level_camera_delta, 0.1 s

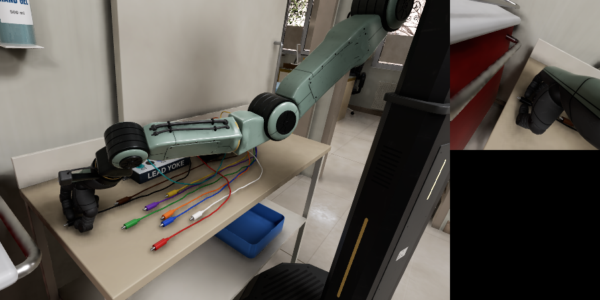R -300 427 492, -14 98 -16, -75 0 66, 9, tips 22 36 128, 24 77 131, 8 52 90, -13 48 80. Base. Camera 424, 4 40 92, 100 -9 0

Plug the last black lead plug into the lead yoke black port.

R500502500500500500497t500503500i500496500m500500500r500500500 B500500500
